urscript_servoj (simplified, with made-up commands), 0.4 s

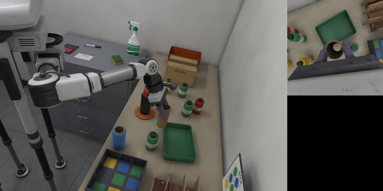R joints 92 103 -84 109 -99 75 57, 699 -336 170, 39 -28 -88, -59 -81 0, 44. Torso joints 584. Base. Camera 366 -893 742, 29 74 -61, 95 -29 11
servoj([1.6130, 1.7986, -1.4658, 1.9104, -1.7354, 1.3069, 0.9910])
rq_move(153)
set_torso([0.584])
set_base([0.000, 0.000, 0.0000])

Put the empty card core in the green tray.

servoj([1.4343, 1.7632, -1.5297, 1.5870, -1.7565, 1.2620, 0.8388])
rq_move(161)
